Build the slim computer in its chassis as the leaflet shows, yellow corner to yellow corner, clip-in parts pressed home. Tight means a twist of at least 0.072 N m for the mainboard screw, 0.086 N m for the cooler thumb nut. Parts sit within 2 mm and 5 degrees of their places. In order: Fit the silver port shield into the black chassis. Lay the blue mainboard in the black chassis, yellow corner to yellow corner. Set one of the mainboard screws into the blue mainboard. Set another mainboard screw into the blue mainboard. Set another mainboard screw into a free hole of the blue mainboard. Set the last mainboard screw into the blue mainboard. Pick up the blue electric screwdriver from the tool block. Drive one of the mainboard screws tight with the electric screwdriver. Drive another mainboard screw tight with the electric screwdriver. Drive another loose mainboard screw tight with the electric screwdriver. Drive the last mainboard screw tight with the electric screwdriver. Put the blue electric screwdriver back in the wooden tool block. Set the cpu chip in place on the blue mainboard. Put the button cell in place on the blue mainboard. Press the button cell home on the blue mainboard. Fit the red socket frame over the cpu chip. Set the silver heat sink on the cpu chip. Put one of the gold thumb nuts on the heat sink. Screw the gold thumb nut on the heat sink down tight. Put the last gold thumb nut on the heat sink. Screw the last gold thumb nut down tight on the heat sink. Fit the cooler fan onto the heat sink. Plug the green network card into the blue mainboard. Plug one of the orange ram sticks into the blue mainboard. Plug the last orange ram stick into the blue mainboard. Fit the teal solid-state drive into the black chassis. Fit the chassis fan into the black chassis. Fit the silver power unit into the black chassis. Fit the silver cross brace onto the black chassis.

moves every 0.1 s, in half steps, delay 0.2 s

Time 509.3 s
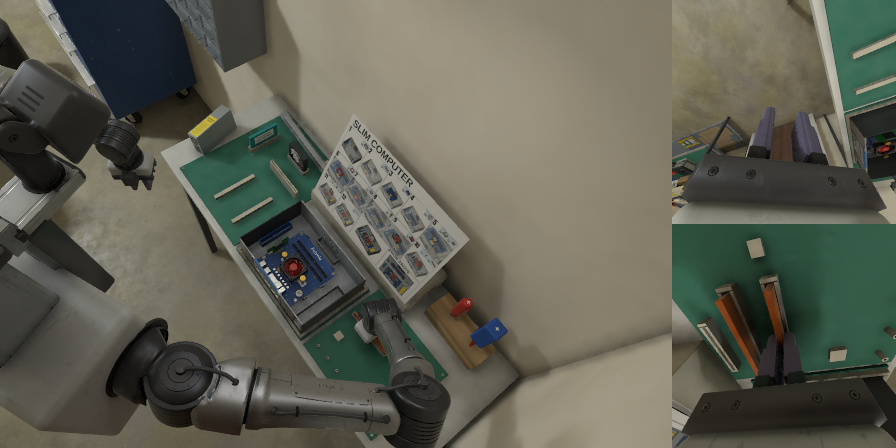C563 R545807322500600500420500440005e546702265 L393765405501600500600499503024e319683416

R499486498
R499462498
R497432500
R497406503
R488398516
R469408535e501474492
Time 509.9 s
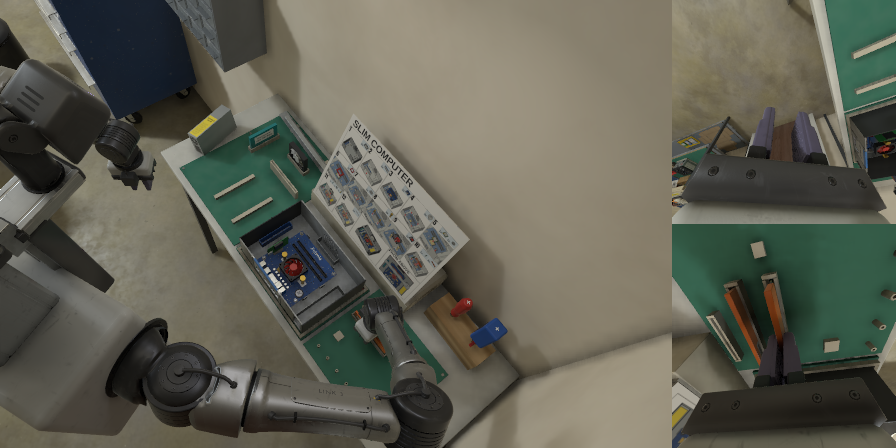C563 R544802321500600499420500440005e546699261 L392765405501600500600499503024e319683416

R449434557e506484534
R435464578e511490570
R427488587e509502593
R423498588e504508602
R424502587
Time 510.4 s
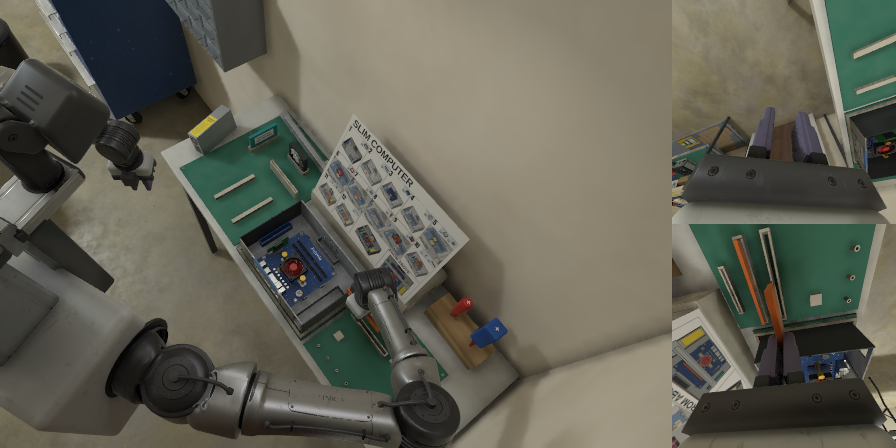C563 R535780332501600500420500440005e547693262 L392765405501600500600499503024e319683416

R426502588
R424500587
R424498587
R429512583e471514604
R435532578
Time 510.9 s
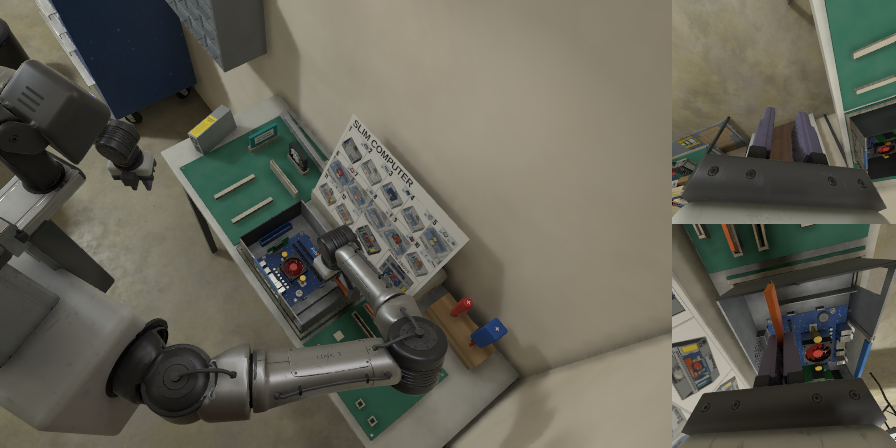C563 R515780355500600499420500440005e546696290 L392765405501600500600499503024e319683416

R451554556
R475574527
R495578504
R503566497
R503542500502500499500
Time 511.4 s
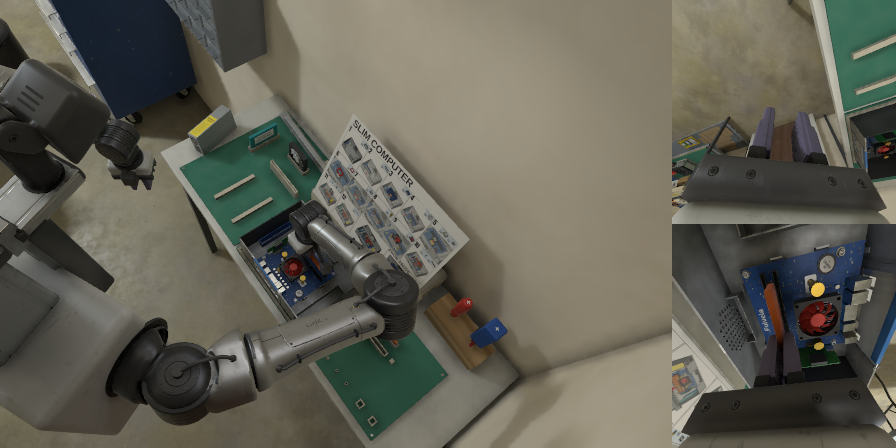C563 R501790372500600499420500440005e538704311 L392765405500600500600500503024e319683416

R502518499
R502504499
R502500499
hold
hold
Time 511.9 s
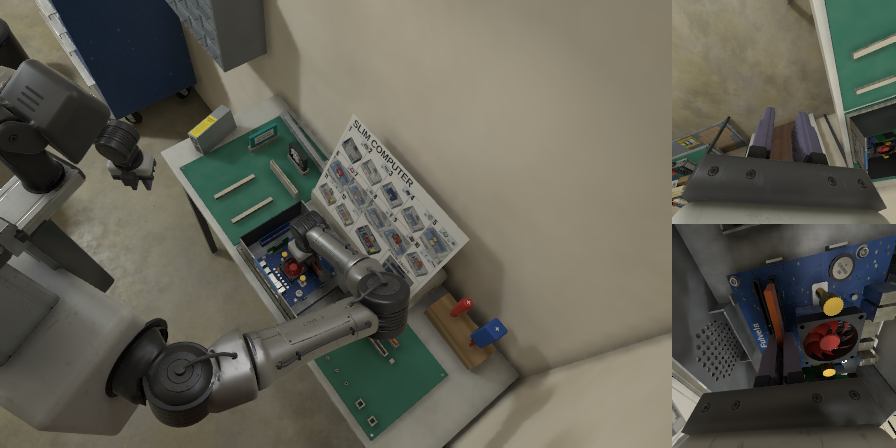C563 R501800371501600500420500440005e536710312 L392765405501600500600499503024e319683416

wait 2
R498508501e497498508
R498518501
R498522501
R500518500
R500510500
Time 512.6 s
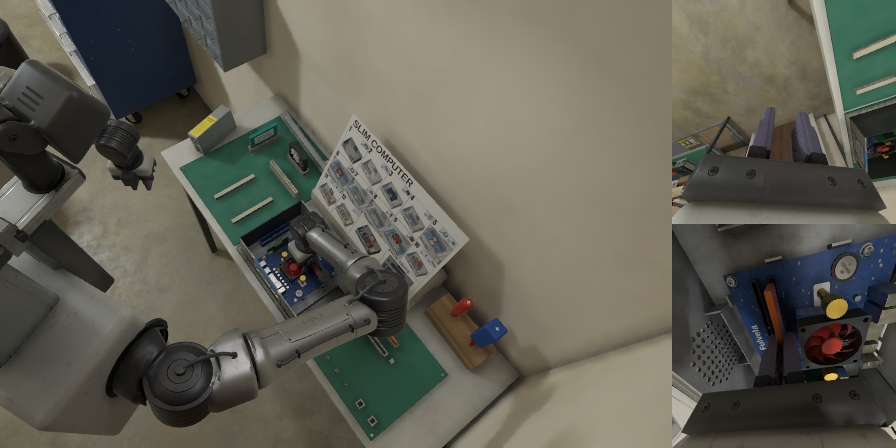C563 R501801372500600500420500440005e536710313 L392765405501600500600499503024e319683416

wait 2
R500510500
R500516500
R502520499
R502526499
R502530499
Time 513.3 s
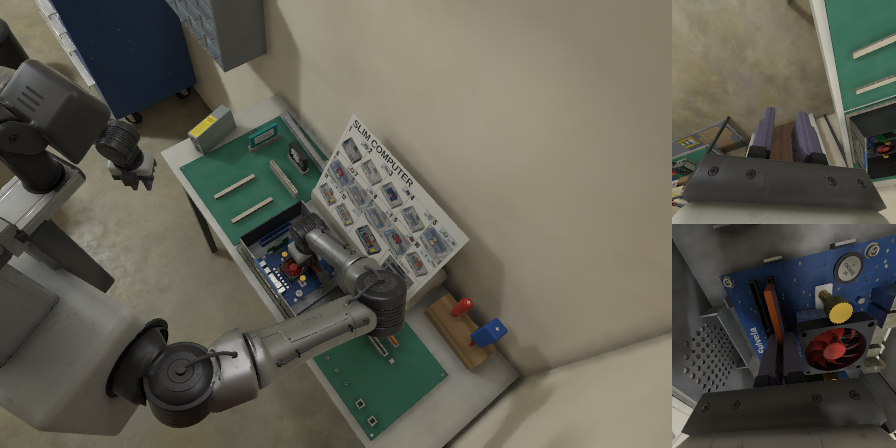C563 R501803372500600500421500439005e535711314 L393765404501600500600499503024e319683416

R502534499
hold
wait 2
R500524500
R500516500
R500506500
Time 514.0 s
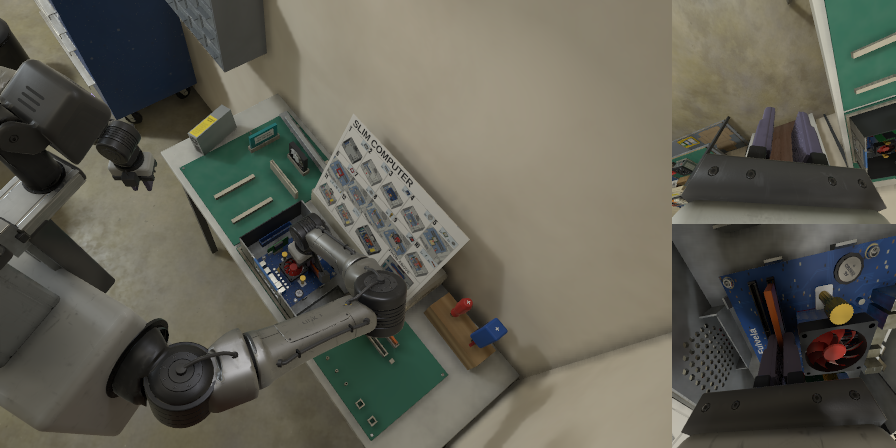C563 R501803372500600500421500439005e535711314 L393765404501600500600499503024e319683416

R500498500
R500496500
hold
hold
hold
R501498502500500500510
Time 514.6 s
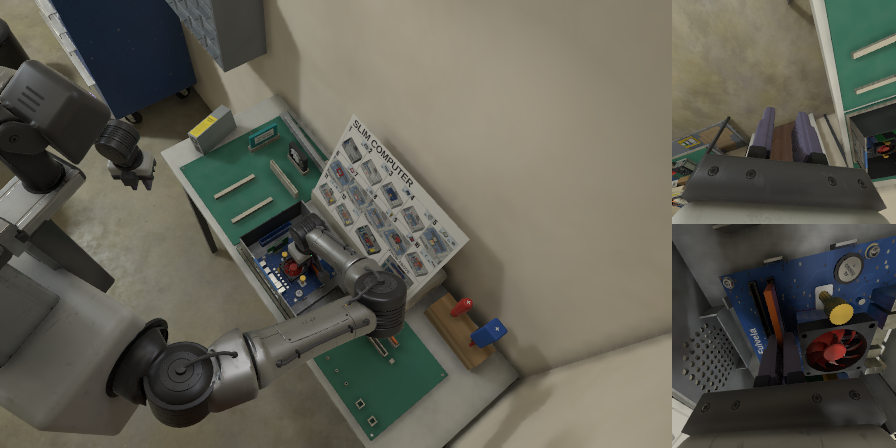C563 R501803372500600500421500439005e535711313 L392765405501600500600499503024e319683416

R504500502500500500508
R505500503
hold
hold
hold
hold
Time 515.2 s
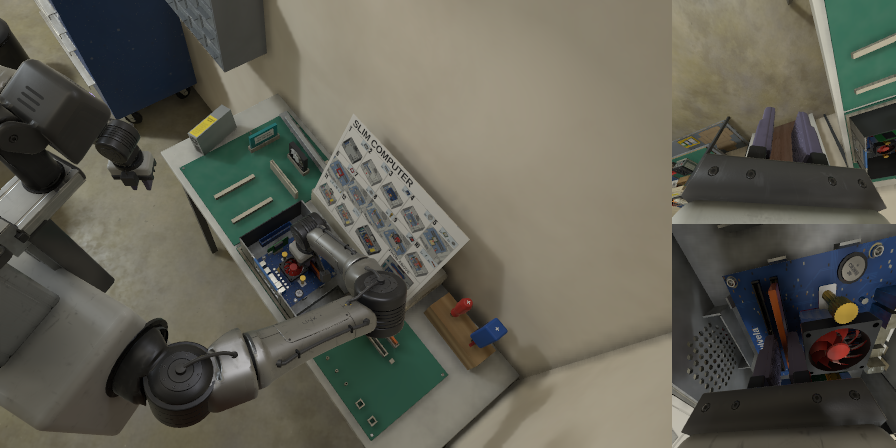C563 R501803372500600500421500439013e535711313 L392765405501600500600499503024e319683416

hold
R500474500
R502446496500500500537
R517424486e525450471
R535426467e530450452
R559452446e535460427
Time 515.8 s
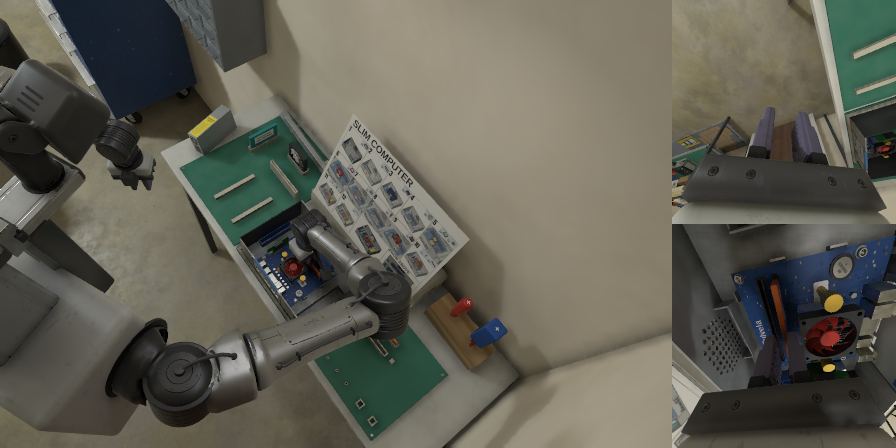C563 R502796371500600500421500439013e537708312 L392765405501600500600499503024e319683416

R576484429e533478410
R585500421e528486404
R586502420e522484407
R589500420500502500500
R586500420
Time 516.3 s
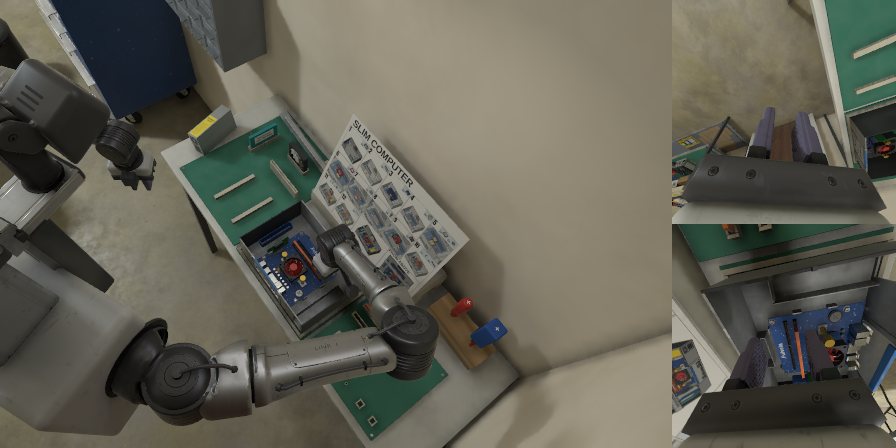C563 R517788358500600500421500439049e545700293 L392765405501600500600499503024e319683416

R586500420
R585502421
R586500422
R585502421
R580514428500500500500e494490444
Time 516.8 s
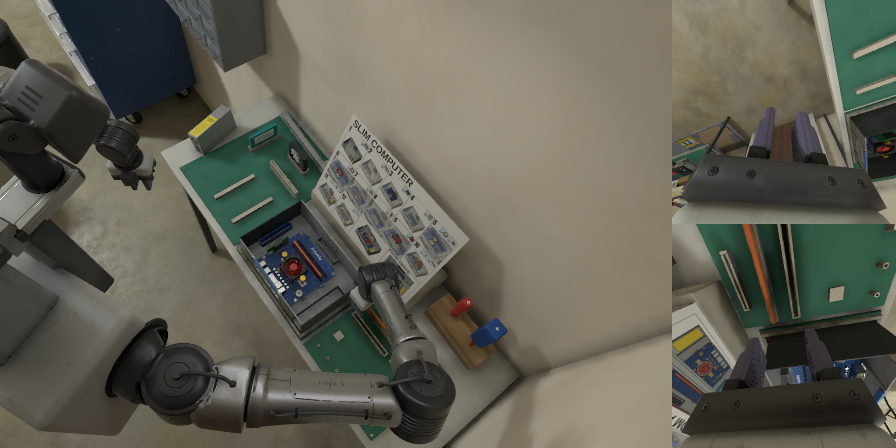C563 R542788335500600500420500440050e547696269 L392765405501600500600499503024e319683416

R571528435
R542542463
R515548484
R498534501
hold
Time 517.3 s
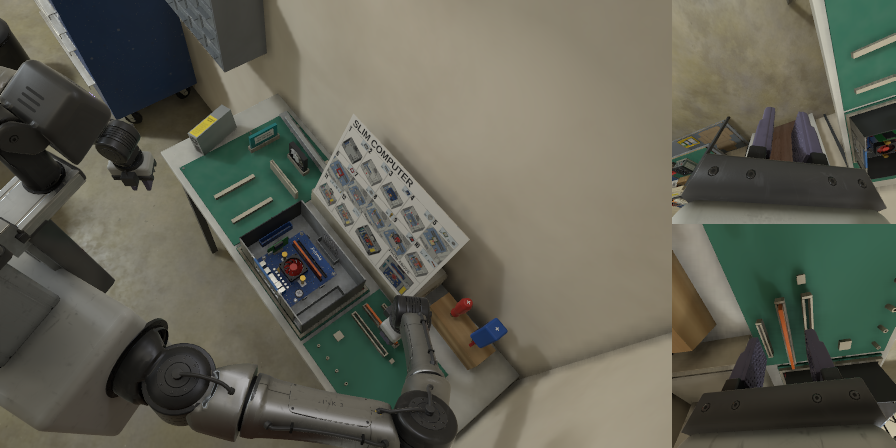C563 R559794319500600500420500440050e546696256 L393765404501600500600499503024e319683416

hold
hold
R500500500
hold
hold
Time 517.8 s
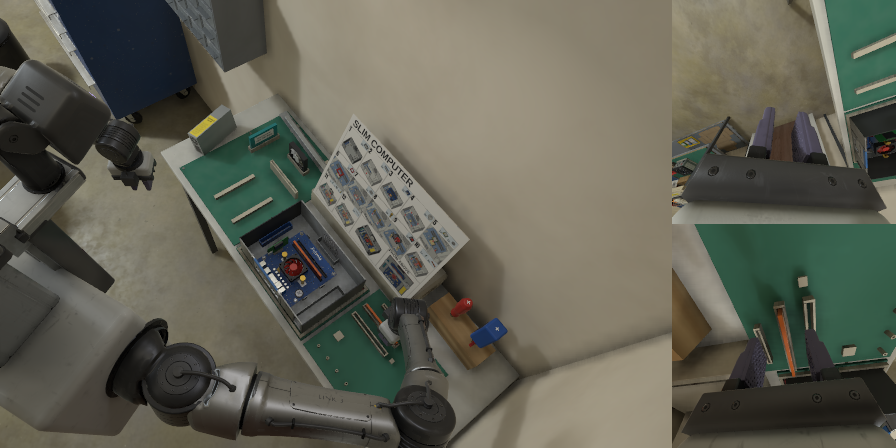C563 R558797320500600500420500440050e546697259 L392765405501600500600499503024e319683416

hold
hold
R489510515500500500468
R480518528
R472524538
R475524535
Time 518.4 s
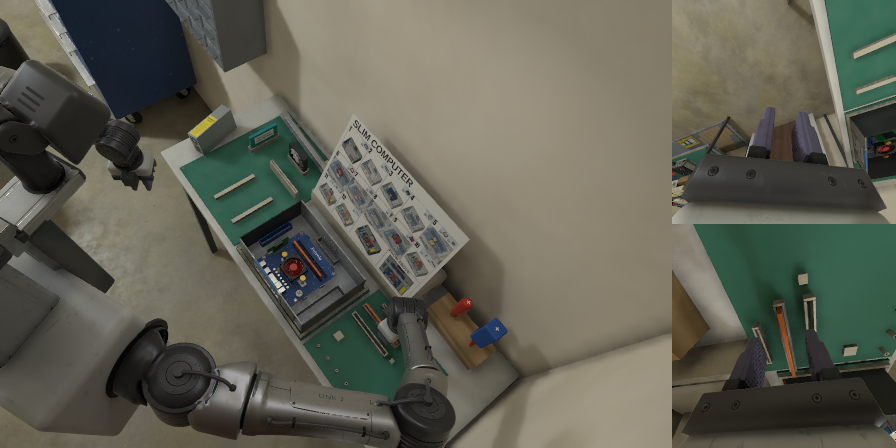C563 R558798320500600500420500440050e546698260 L393765404501600500600499503024e319683416

R483524523
R491524511
R498524504
R500522500
R500514500
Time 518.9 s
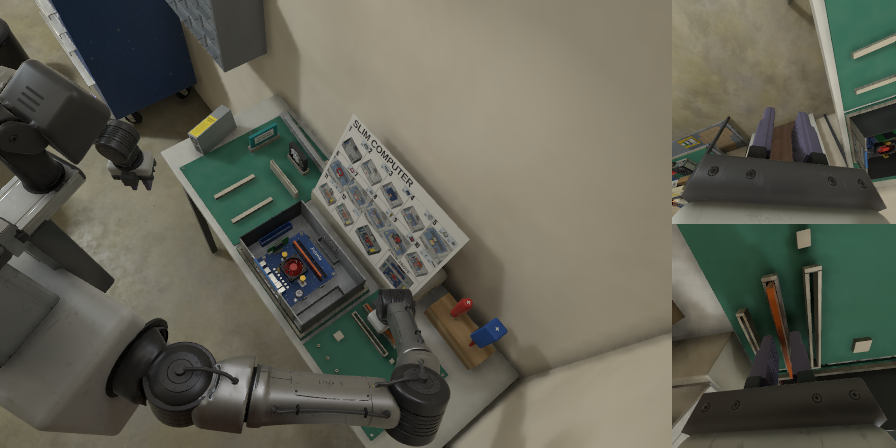C563 R553805327500600500420500440018e547702268 L392765405501600500600499503024e319683416

hold
hold
hold
R500500500500500500482
hold
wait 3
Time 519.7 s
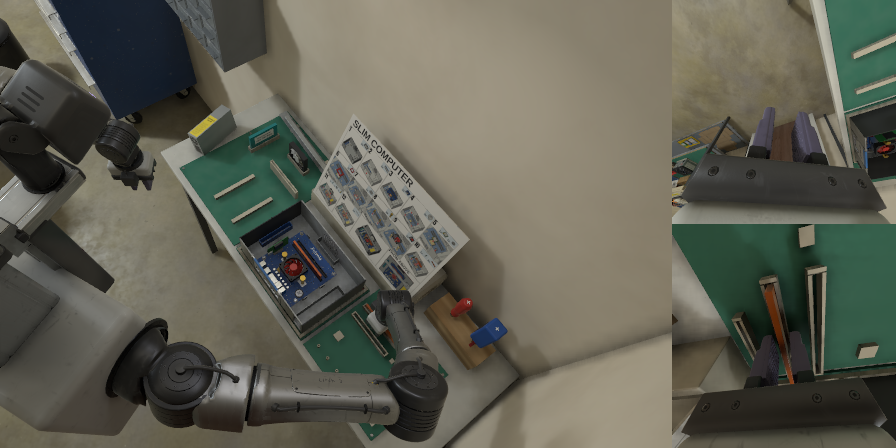C563 R553807327500600500420500440018e546703270 L392765405501600500600499503024e319683416

hold
hold
hold
R500486500
R500462500e502478485
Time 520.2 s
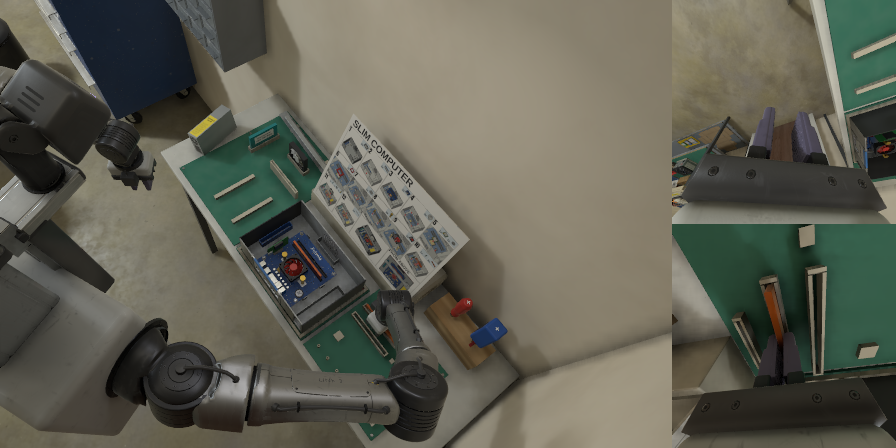C563 R553807327500600500420500440005e546703270 L392765405501600500600499503024e319683416

R500432500e503464473
R498406501
R488400510
R470406529
R447430552
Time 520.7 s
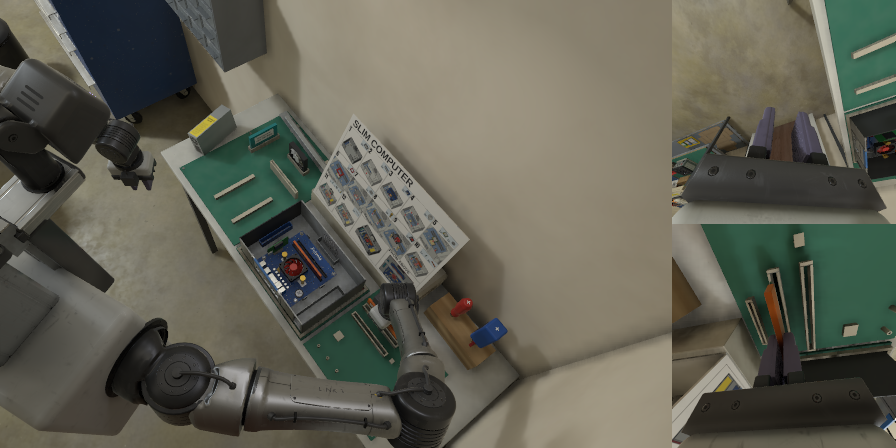C563 R552794328501600500420501440005e547697264 L392765405501600500600499503024e319683416

R430462569
R421486577e504500578
R418498579e502498588
R419500581
R418500579
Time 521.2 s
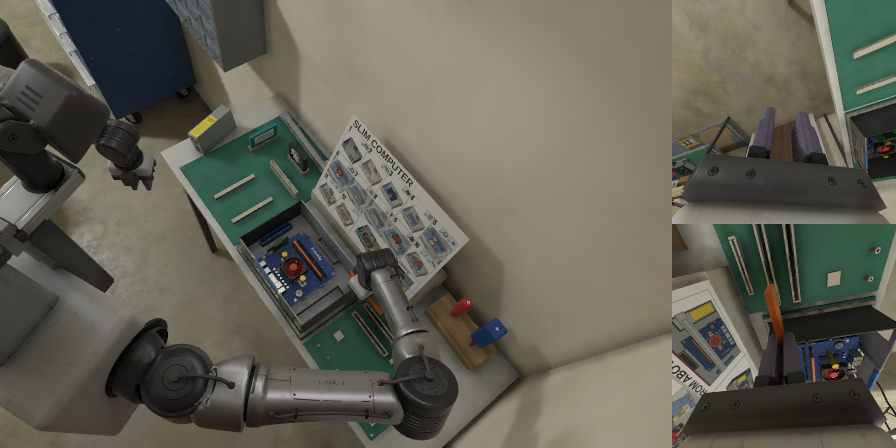C563 R539779341501600500420500440005e548693270 L392765405501600500600499503024e320683416

R418498579
R418500579
R422502578
R425504573e471508592
R441510557
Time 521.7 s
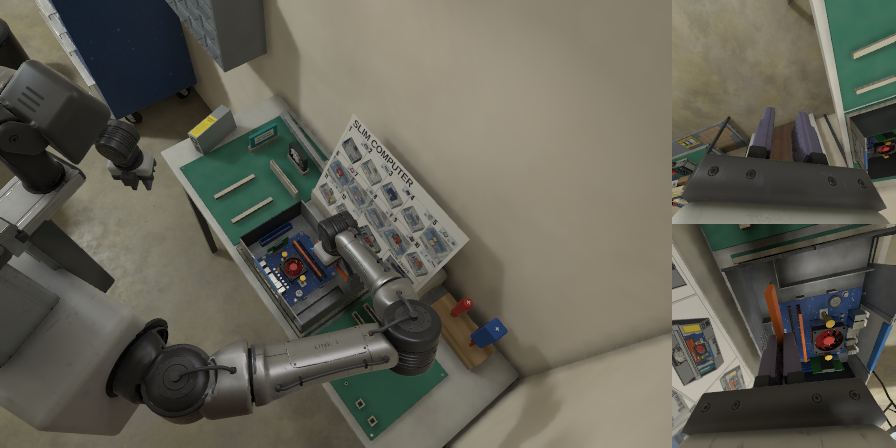C563 R515779364500600500420500440005e545696294 L392765405501600500600499503024e319683416

R464518534500498500500
R485526513
R497532503
R500540500
R500546500
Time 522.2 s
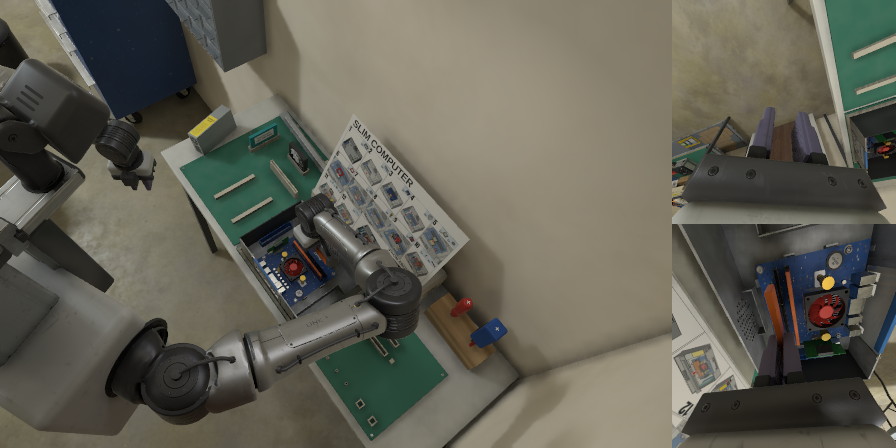C563 R504783374500600500421500439005e539699310 L392765405501600500600499503024e320683416

R500538500
hold
hold
hold
hold
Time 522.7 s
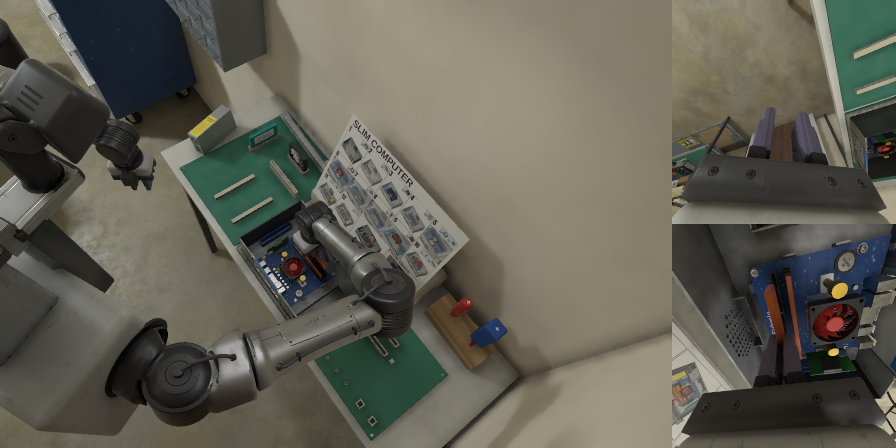C563 R504792374500600500421500439005e537704312 L392765405501600500600499503024e319683416

R500500500
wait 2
R500514500
R500528500
R500534500
R501532502e492512509
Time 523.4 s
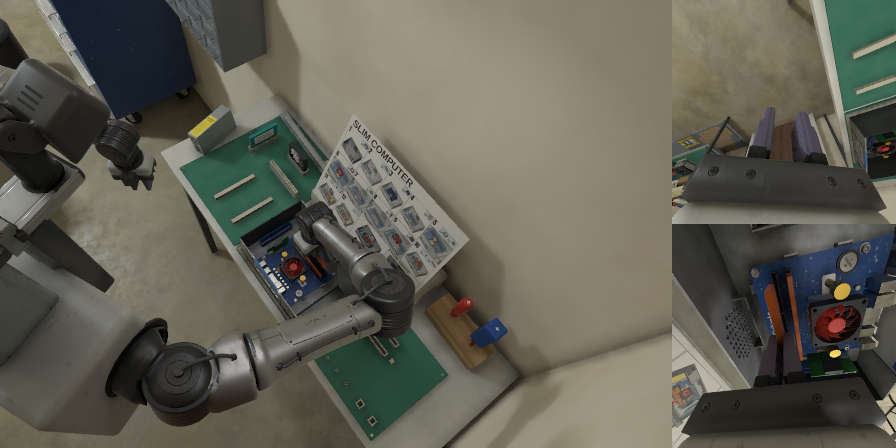C563 R504793374500600500421500439005e537705312 L392765405501600500600499503024e319683416

R500532500
R500532500
R500528500
R500520500
hold
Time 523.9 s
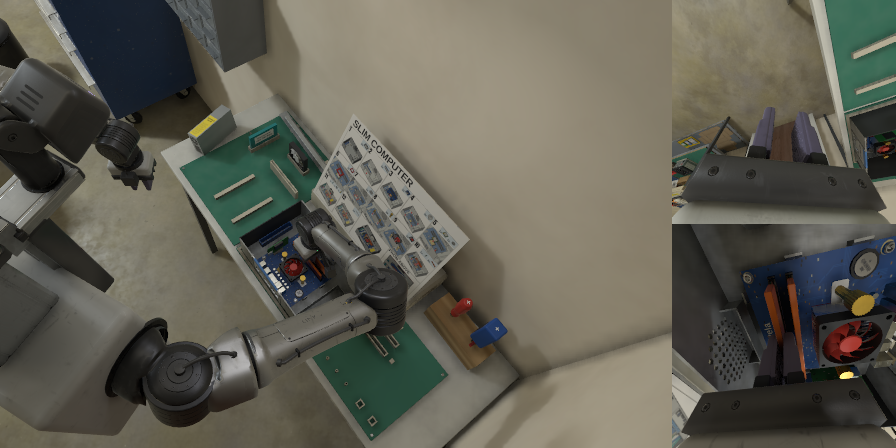C563 R504802374500600500421500439005e535709314 L392765405501600500600499503024e320683416

hold
R500506500
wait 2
R500510500
R500516500
R500520500
R500526500
R500530500
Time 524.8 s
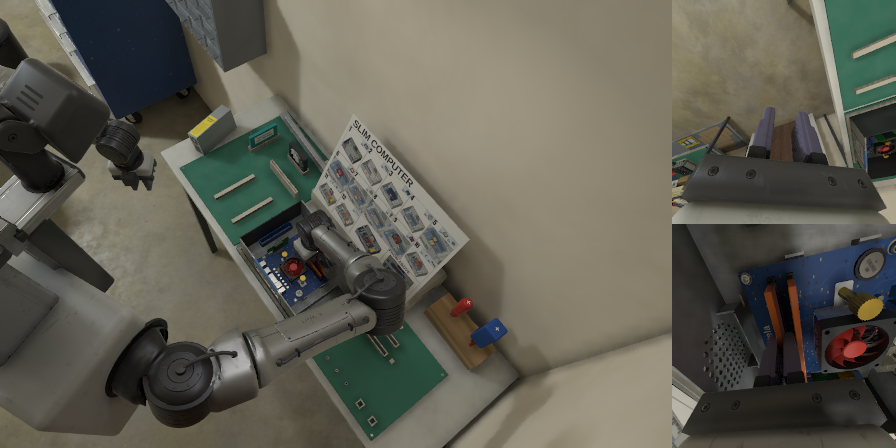C563 R504803374500600500421500439005e535711314 L393765404501600500600499503024e320683416

R500534500
R500534500
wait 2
R500524500
R500516500
R500506500
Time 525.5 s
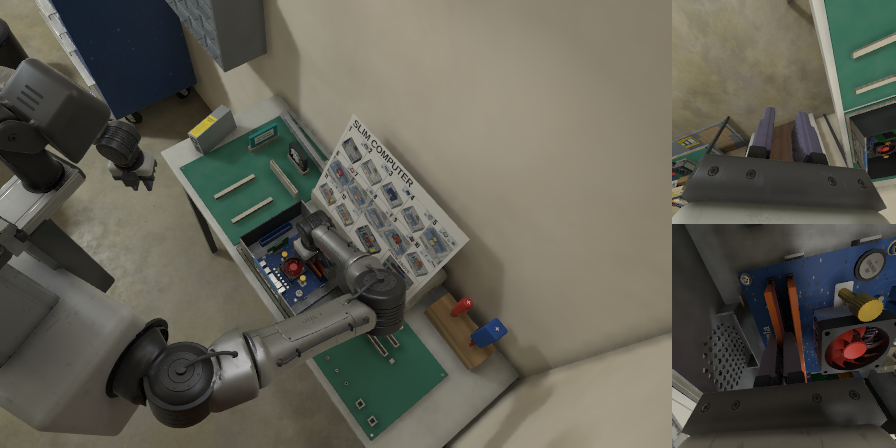C563 R504803374500600500421500439005e535711314 L393765404501600500600499503024e320683416

R500498500
hold
R501496502
hold
hold
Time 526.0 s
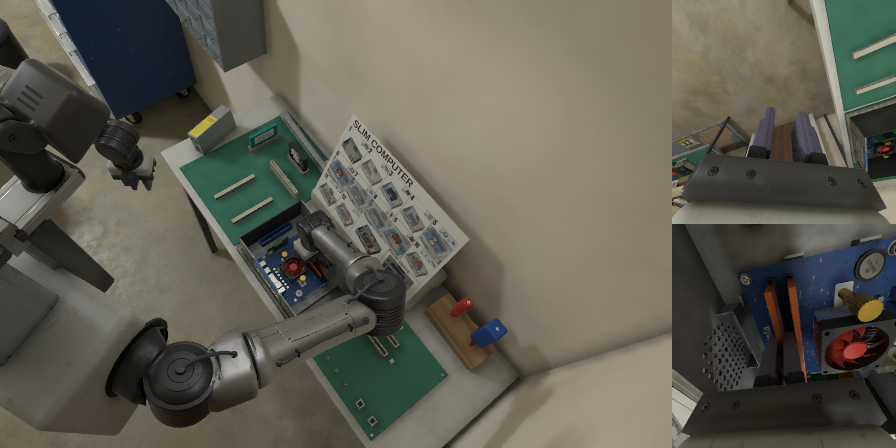C563 R504803374500600500421500439005e535711314 L392765405501600500600499503024e319683416

R503498503500500500510
R503500503500500500508
hold
hold
hold
hold
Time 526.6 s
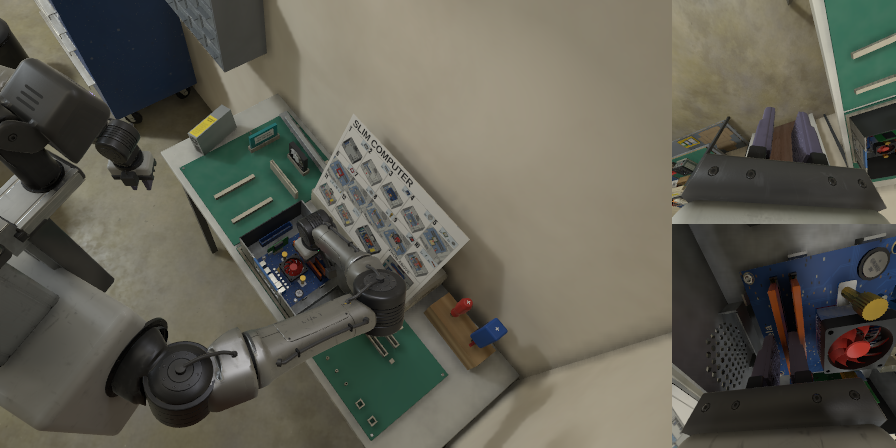C563 R505803375500600500421500439015e535711314 L392765405501600500600499503024e319683416

hold
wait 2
R502478499
R503454492500502500500e513468491
R509442468494508500500
R517448437487514498500
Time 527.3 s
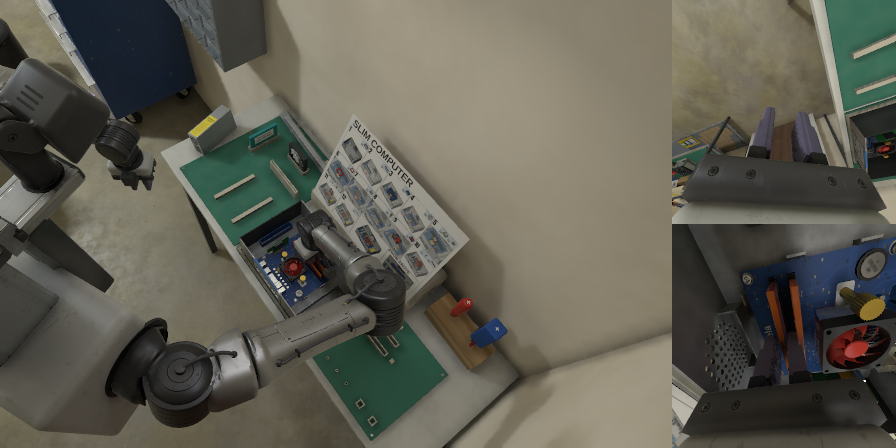C563 R505802374500600500421500439013e535710314 L392765405501600500600499503024e320683416

R525452412482520497500
R527452400482522497500
R529452396480522496500
R529452396481522493500
R529452396481522493500e520468419
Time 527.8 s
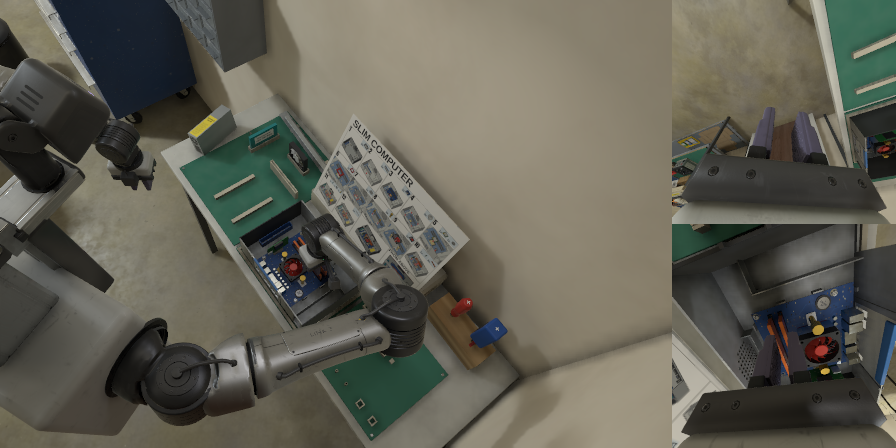C563 R509788358501599490413496450013e542700301 L392765405501600500600499503024e319683416

R530452394481524493500e516468415
R529452393479524491500e510474414
R527452394479522491500e506476410
R527452397481522490500
R528454401481520490500
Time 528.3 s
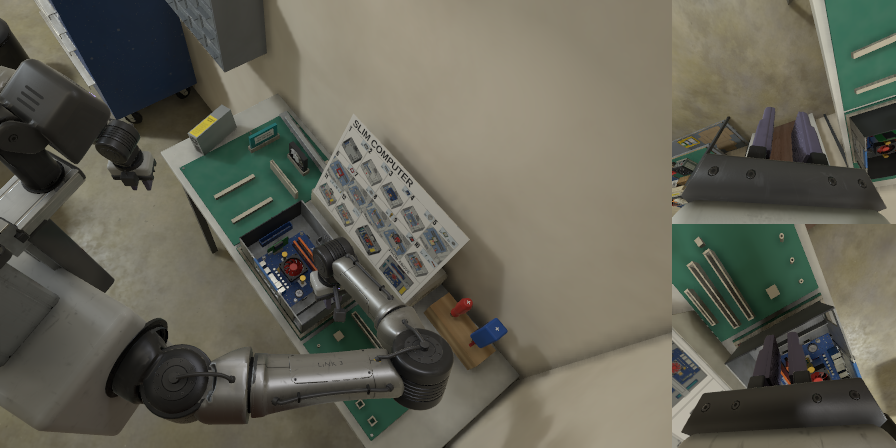C563 R517775331504596473405495470013e547692279 L392765405501600500600499503024e319683416

R523462419485516492500
R515474442489512494500
R508486469
R504496489496502498500
hold
